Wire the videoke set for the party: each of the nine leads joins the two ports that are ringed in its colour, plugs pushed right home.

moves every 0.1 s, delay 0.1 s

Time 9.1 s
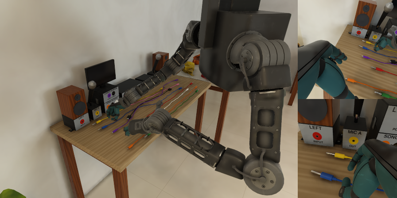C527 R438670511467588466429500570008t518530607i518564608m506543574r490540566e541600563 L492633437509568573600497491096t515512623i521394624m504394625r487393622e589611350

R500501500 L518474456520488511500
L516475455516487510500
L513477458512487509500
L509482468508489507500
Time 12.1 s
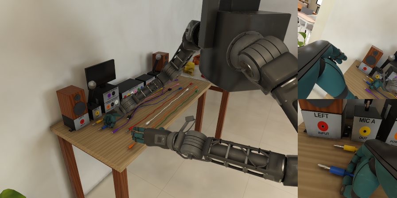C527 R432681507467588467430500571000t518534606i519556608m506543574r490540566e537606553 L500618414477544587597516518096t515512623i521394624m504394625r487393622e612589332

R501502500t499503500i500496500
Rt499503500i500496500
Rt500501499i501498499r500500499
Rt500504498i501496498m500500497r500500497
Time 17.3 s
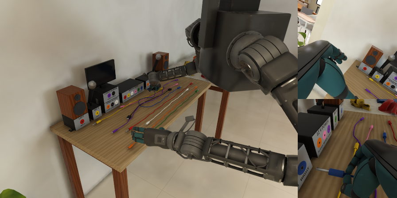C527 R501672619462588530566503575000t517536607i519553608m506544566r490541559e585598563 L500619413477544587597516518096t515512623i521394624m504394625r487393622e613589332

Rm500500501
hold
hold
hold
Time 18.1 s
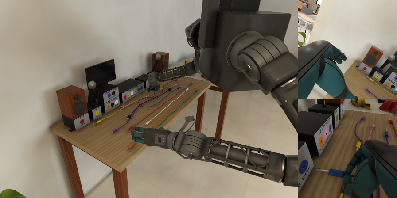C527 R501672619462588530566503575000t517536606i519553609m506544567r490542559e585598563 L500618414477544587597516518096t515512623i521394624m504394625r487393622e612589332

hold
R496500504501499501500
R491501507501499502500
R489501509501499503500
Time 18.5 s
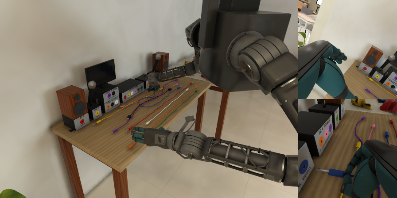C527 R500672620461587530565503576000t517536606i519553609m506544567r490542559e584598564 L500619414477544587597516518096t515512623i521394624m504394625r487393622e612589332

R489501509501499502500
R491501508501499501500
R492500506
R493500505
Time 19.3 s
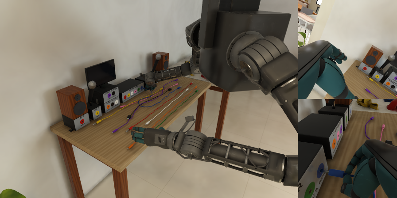C527 R494673625458586530564504577000t517536606i519553609m506544567r490542559e578599565 L500618414477544587597516518096t515512623i521394624m504394625r487393622e612589332

hold
R494499504
R488498507i501495497m500500499
R482494510t501505498r500500499e483498506
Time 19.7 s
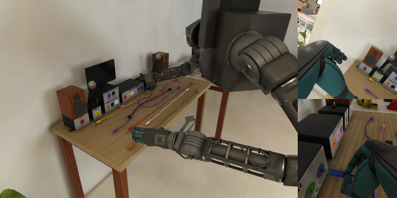C527 R492673626458586530564504577000t517536606i519553609m506544567r490542559e576599565 L500619413477544587597516518096t515512623i521394624m504394625r487393622e612589332

R480492512i501494497m500501498e482497507
R478489513t501506497m500501498r500501498e482498507
R479487512t502507497i501493496m500501498r500501498
R481487511t502508496i501492495
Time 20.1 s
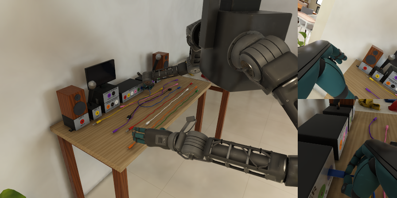C527 R489672628460587530565503576000t516537606i519553608m507545565r490542557e572599567 L501619413477544587597515518096t515512623i521394624m504394625r487393622e612589332

R483488511t502508496i502491495m500500499
R491495506m500500499
R499500502
R497500502
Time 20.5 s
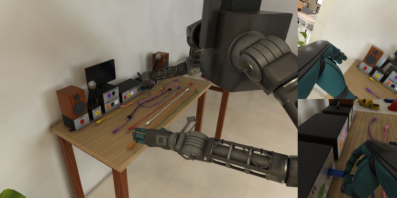C527 R490673628459586530565504576000t518536607i524553608m507545563r490543556e573599566 L501619413477544587597515518096t515512623i521394624m504394625r487393622e613589332

R495499501
hold
hold
R495498500
R496498500t499506497i495496497m500499502r500499502
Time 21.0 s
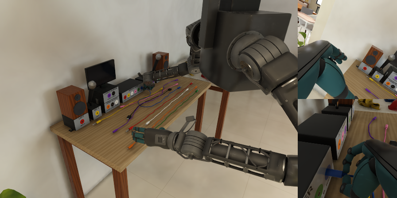C527 R490673628459586531564504576000t519535607i525553608m507545563r490543556e574599566 L500619413477544587597516518096t515512623i521394624m504394625r487393622e612589332

Rt499500499i494504499m500500506r500498506
R499497499t500495501i495510500m500499510r500498507
R504490496t501493502i498511500m500499509
R508480493t500494501i498508500m500500505r500499505e515492503
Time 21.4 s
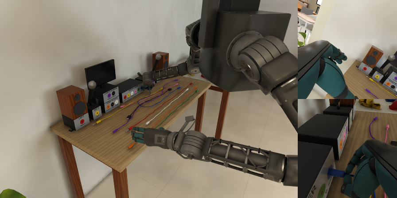C527 R489672627458586531564504577002t518534607i519559608m507544571r490541562e575599566 L500618413477544587597516518096t515512623i521394624m504394625r487393622e613589332

R508474482498501499500t500498499i499503500m500500502e518492502
R506475469496503499500e516497498
R495490456494504498500i500499500e500507493
R483505449493505496500e483515489
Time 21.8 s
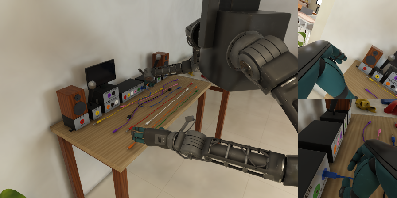C527 R493662618460587529566506575008t518530607i518564608m507544574r490540566e581598565 L500619414477544587597516518096t515512623i521394624m504394625r487393622e612589332

R474512446493504496500e472519487
R471513447494503497500e470519485
R471512448494501497500e469518483
R470510448495500497500e468516481
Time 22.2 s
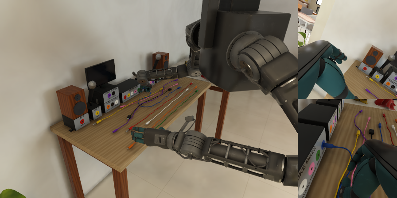C527 R483667594466591522570509571008t518530606i518564608m507544574r490540566e568606558 L500619414477544587597516518096t515512623i521394624m504394625r487393622e613589332

R468508449496499497500e467515480
R467506449497499498500e466513479
R466503450498498498500e465511478
R465500450499497498500e465508476
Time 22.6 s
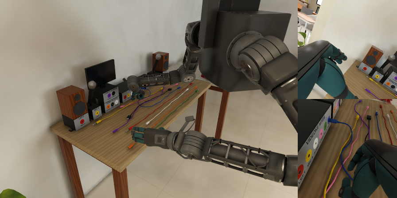C527 R469670572469594517570510571008t518530606i518564608m507544574r490540566e554612549 L500618414477544587597516518096t515512623i521394624m504394625r487393622e613589332

R464498450500497499500e464506475
R464496451501497500500
R464493452502496500500
R463491453503496500500
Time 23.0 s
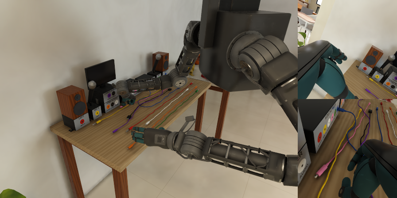C527 R454668550470594516566508574008t518530606i518564608m507544574r490540566e539613537 L500619414477544587597516518096t515512623i521394624m504394625r487393622e612589332

R462490453504495501500
R462489453504495502500
R462489454506495503500
R462491456507495504500
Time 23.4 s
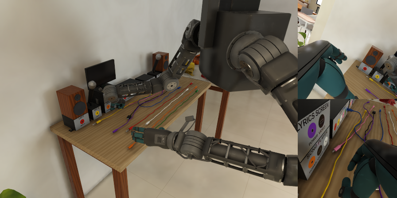C527 R438664530467592520561505579008t518530606i518564608m507544574r490540566e523611523 L500619414477544587597516518096t515512623i521394624m504394625r487393622e613589332

R467501463507496504500
R476512472505497503500
R488520485
R496521495
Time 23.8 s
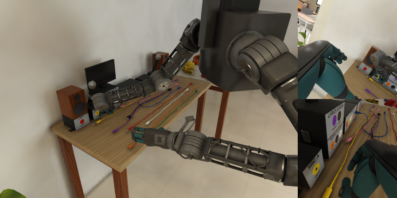C527 R426665515461588526557500582008t518530606i518564608m507544574r490540566e513605510 L500618413477544587597516518096t515512623i521394624m504394625r487393622e612589332

R500514500500500501500
hold
hold
hold
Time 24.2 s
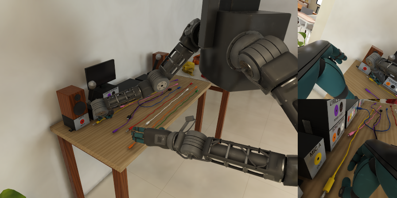C527 R426670515461588527557500582008t518530606i518564608m507544574r490540566e512604509 L500618414477544587597516518096t515512623i521394624m504394625r487393622e612589332

R498503511
R496507521
R495510527
R495511528500500499500
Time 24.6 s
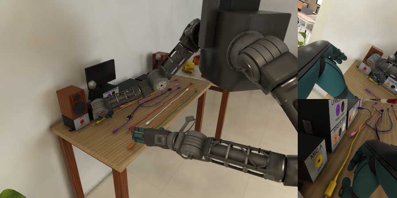C527 R424672521461588527557500582008t518530606i518564608m507544574r490540566e511604511 L500618414477544587597516518096t515512623i521394624m504394625r487393622e612589332

R495513526
R496514522
R498515512
R502515502
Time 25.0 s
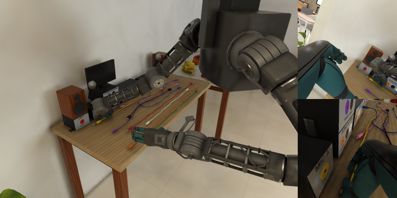C527 R422678531462588527557500582008t518530606i518564608m507544574r490540566e507600512 L500618414477544587597516518096t515512623i521394624m504394625r487393622e612589332

R510509492
R519503486e520517508
R520493487
R514483491t499500500
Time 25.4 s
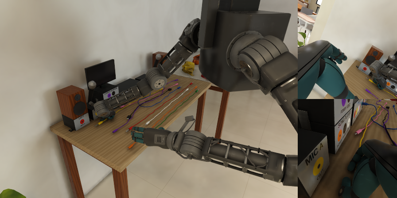C527 R427680528461588527557500582008t518531606i518563608m507544574r490540566e513605515 L500619414477544587597516518096t515512623i521394624m504394625r487393622e612589332

R506477495
R502479498
R500487500
hold
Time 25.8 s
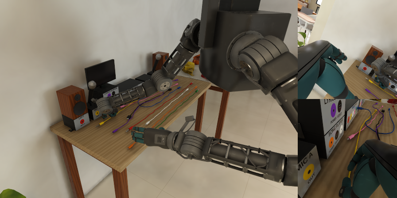C527 R430672526461588526557500582008t517531606i518563608m507544574r490540566e517608518 L500618414477544587597516518096t515512623i521394624m504394625r487393622e612589332

R500499500
hold
R500500500500498500500
R499500500500489500500
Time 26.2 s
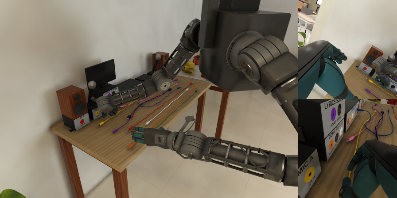C527 R430671526461588526556500583008t517531606i518563608m507544574r490540566e518608518 L500618414477544587597516518096t515512623i521394624m504394625r487393622e612589332

R499499499500479500500
R500499498500473500500
R499498498500471500500e525505535
R498497498500470500500
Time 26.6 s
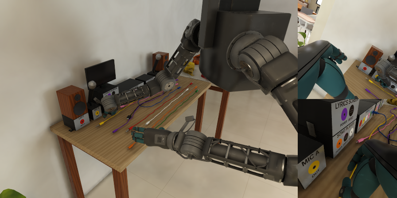C527 R429671525455588513528500596008t517531606i518563608m507544574r490540566e527611530 L500619414477544587597516518096t515512623i521394624m504394625r487393622e612589332

R498497499500470500500
R499498499499471500500
R498498498499471501500e516490536
R497498498499470501500
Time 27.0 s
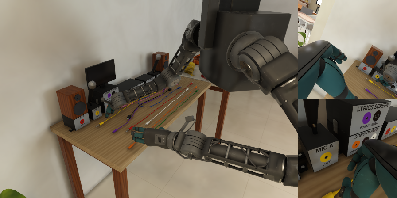C527 R428670523454589493485500599008t517531606i518563608m507544574r490540566e535609545 L500618414477544587597516518096t515512623i521394624m504394625r487393622e612589332

R497498499500470500500
R497498499500471500500
R497497498499471500500e503479532
R497498499499470500500
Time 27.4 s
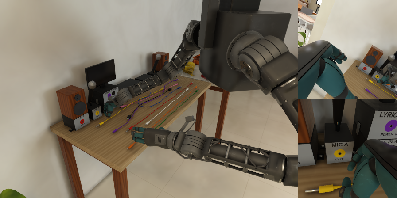C527 R427669522461588474444499583008t517531606i518563608m507544574r490540566e537602558 L500618414477544587597516518096t515512623i521394624m504394625r487393622e612589332

R496499500499472500500
R497508500499483500500
R499515499
R500513498500499500500
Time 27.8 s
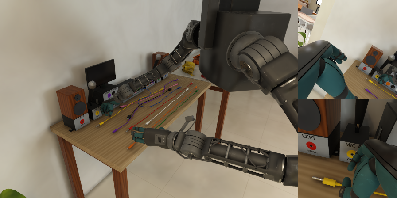C527 R426671521471588463421500561008t517531606i518563608m507544574r490540566e536597563 L500618414477544587597516518096t515512623i521394624m504394625r487393622e613589332

R500505500
R499500501
hold
R500502498t500505500i500495500
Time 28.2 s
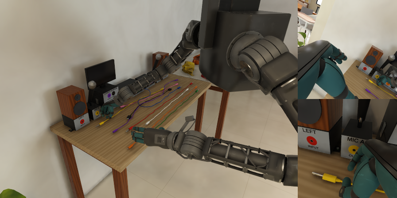C527 R426673521472588463421500561008t517531606i518563608m507544574r490540566e536598563 L500618414477544587597516518096t515512623i521394624m504394625r487393622e612589332

R497509494500499500500
R493517490
R494519491499498500500i501495500
R498516495t500501500i501495500
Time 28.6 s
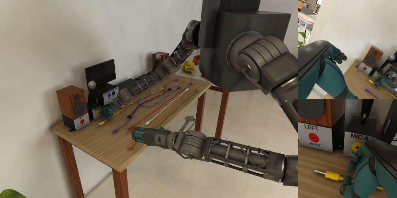C527 R425678518472588462420500560001t517535606i518559608m507544574r490540566e534601558 L500619414477544587597516518096t515512623i521394624m504394625r487393622e613589332

R500509500t500501500i501495500
R500503500t500502500i500495500
Rt500499500i500499500
Rt500502498i500497498m500500499r500501498
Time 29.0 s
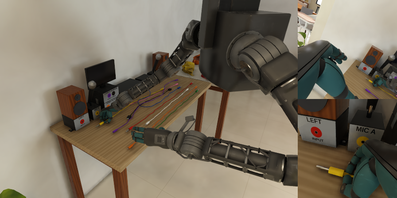C527 R424681517472588461419500559000t518536606i519554608m507544574r490540566e534602557 L500618414477544587597516518096t515512623i521394624m504394625r487393622e612589332

Rt500505497i501495497m500500497r500500497
Rt500505498
Rm500500497r500500497
Rm500500497r500500497
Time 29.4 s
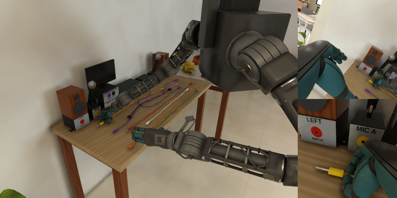C527 R424681517472588462419500559000t518536605i519553607m507544571r490540564e534602557 L500618414477544587597516518096t515512623i521394624m504394625r487393622e612589332

Rm500500497
R501498500m500500497r500500497
R501494500e499495506
R500488500m500500497r500501497e499493508
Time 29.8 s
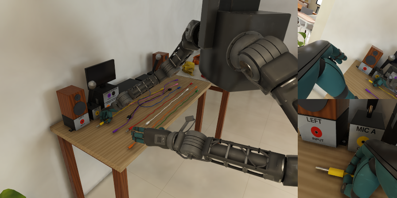C527 R425681517473588461419501559000t518536606i519553607m507544568r490540560e533601558 L500619414477544587597516518096t515512623i521394624m504394625r487393622e612589332

R499484500t500502499i500498499e500493509
R500484500r500502500
R501485500m500500501r500501501
R500490500r500500502
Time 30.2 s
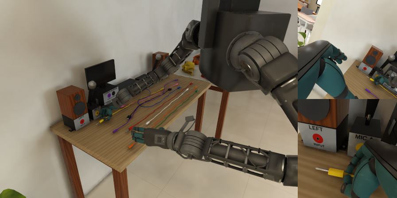C527 R425674517472588462419500559000t517536606i519553608m507544565r490542558e534598561 L500618414477544587597516518096t515512623i521394624m504394625r487393622e613589332

hold
hold
hold
hold
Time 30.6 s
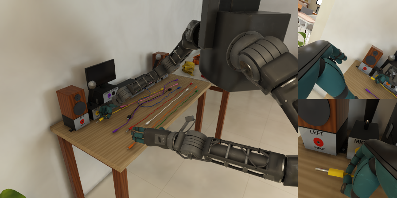C527 R425673517472588462419500559000t517536606i519553608m507544567r490541560e534598562 L500618414477544587597516518096t515512623i521394624m504394625r487393622e613589332

R500489500
R501479499500501500500
R503479499500509500500
R505487498500518500500
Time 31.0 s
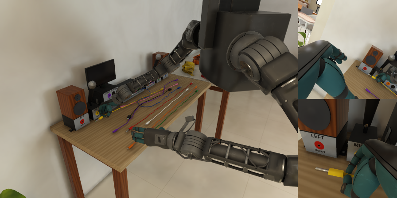C527 R425667517472588462420500561000t517536606i519553608m507544567r490541560e535597563 L500618414477544587597516518096t515512623i521394624m504394625r487393622e613589332

R508495495500524500500i501497499e506516482
R509497495500528501500t501504499i501496498r500500499e503519476
R508498497500530501500m500501499r500501498
R509499496499530501500t501505498i501495497m500501498
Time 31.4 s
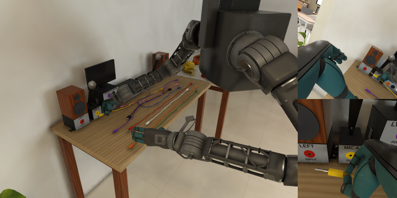C527 R428664517459588475448500585000t518536606i519553608m507544567r490541559e537605554 L500619414477544587597516518096t515512623i521394624m504394625r487393622e612589332

R509499496499529501500t501506497i501494497m500500497r500501498
R508499496500529500500m500500497r500501498
R507499496500530500500e488511465
R507498495500530500500
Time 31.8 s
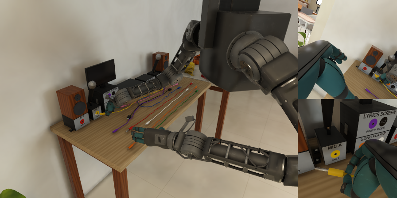C527 R431663516451587493488502599000t518537606i520553608m507544563r490543557e534611539 L500619414477544587597516518096t515512623i521394624m504394625r487393622e612589332

R507498496500529500500
R507499496500529500500
R506499497500530501500m500501500
R505500497500529501500t500504498i500497498
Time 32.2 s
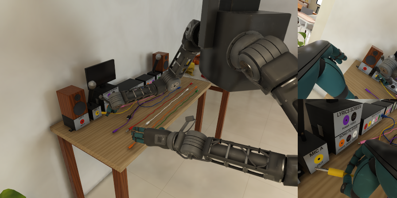C527 R434663515452587514532502595000t518537606i520553608m507545563r490543556e528613524 L500619414477544587597516518096t515512623i521394624m504394625r487393622e613589332

R502503499499526500500t500503499m500500501r500499501
R498507502499522500500m500499502r500499502
R491514507500513500500m500499503
R486519511
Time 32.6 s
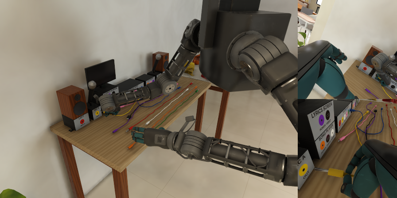C527 R435665516459587529563504578000t517536606i519553608m507544564r490542558e520610513 L500618414477544587597516518096t515512623i521394624m504394625r487393622e613589332

R486519512500501500500r500500501
R489516509t501504498i501496498
R493509504t501505498i501495498m500500499r500500499
Rt501504498i501496498
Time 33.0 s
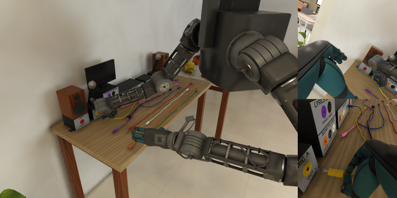C527 R429672520460587530564503576000t517536606i519553608m507544566r490542559e515606511 L500618414477544587597516518096t515512623i521394624m504394625r487393622e613589332

Rt500503499r500500499
Ri500497498m500500501r500500501
R500500501499500500500
R498501502495501502500
